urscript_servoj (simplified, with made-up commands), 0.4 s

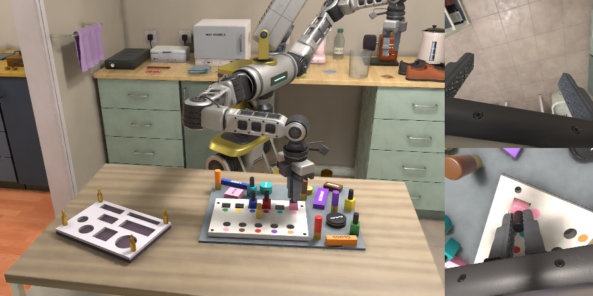R joints 106 75 -107 96 -86 87 -46, 422 -419 67, 0 0 -100, 92 -40 0, 13. L joints -11 131 25 84 130 -102 12, 381 398 326, 0 0 -100, 0 100 0, 110. Torso joints 391. Base. Camera 964 -1427 738, -57 71 -42, 79 61 -2
right: servoj([1.8476, 1.3028, -1.8693, 1.6812, -1.5008, 1.5271, -0.7962])
right: rq_move(225)
left: servoj([-0.1851, 2.2900, 0.4411, 1.4674, 2.2698, -1.7868, 0.2096])
left: rq_move(0)
set_torso([0.391])
set_base([0.000, 0.000, 0.0000])

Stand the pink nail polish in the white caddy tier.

right: servoj([1.8465, 1.3032, -1.8703, 1.6822, -1.5016, 1.5250, -0.7956])
right: rq_move(190)
